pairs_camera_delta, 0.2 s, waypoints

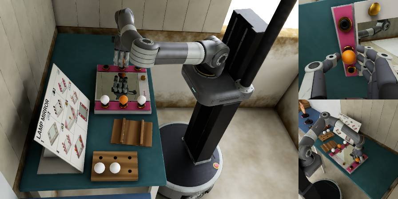R -158 -232 1543, -11 67 73, -10 73 -68, 49, tips 0 -35 176, 30 31 178, 0 37 179, -30 32 178. Base. Camera 1923, 11 -67 -73

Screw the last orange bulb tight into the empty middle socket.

position x=+0 y=+0 z=+1 rotation rx=+0.1 ry=-0.7 rz=-0.9 grip=+1 thumb thumb_x=+0 thumb_y=-2 thumb_z=+0 index index_x=+0 index_y=+3 index_z=+0 middle middle_x=+0 middle_y=-2 middle_z=-1 ring ring_x=+0 ring_y=+2 ring_z=+0 | base forward=+0 left=+0 turn_left=+0.0
